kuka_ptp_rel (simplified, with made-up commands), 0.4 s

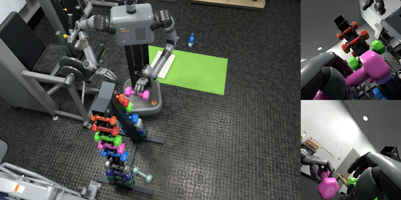R joints -47 46 -5 127 -32 36 59, 351 -184 996, 52 58 -63, 41 48 78, 52, tips 17 12 123, 27 81 125, 6 81 124, -22 144 97. L joints -18 21 -39 106 -124 -20 133, 445 -22 920, 75 -32 -57, -54 18 -82, 19, tips 17 -28 124, 25 -64 124, 6 -64 123, -14 -43 56. Torso joints 719. Base. Camera 1289 48 2234, -51 2 -86, 9 100 -4

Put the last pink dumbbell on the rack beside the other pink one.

R: PTP_REL {A1 -0.05, A2 -0.08, A3 -0.10, A4 0.04, A5 -0.10, A6 -0.03, A7 -0.11}
L: PTP_REL {A1 3.24, A2 -11.92, A3 -3.80, A4 -11.31, A5 -4.77, A6 -2.98, A7 -3.93}
L: GRIP(4.3)
